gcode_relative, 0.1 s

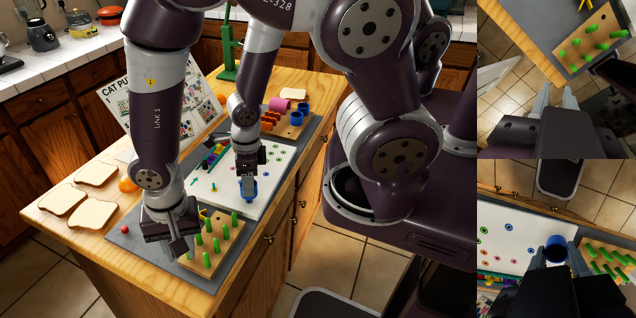R 337 68 89, -1 -1 -100, -47 88 -1, 44. L 345 330 138, 1 -1 -100, -77 -64 -1, 28. Base. Camera 56 564 640, 41 -66 -63, -87 -48 -6

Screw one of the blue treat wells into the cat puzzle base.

T1 G91 G1 X0.1 Y-0.3 Z0.0 A0.0 B0.0 C0.0 S34.4
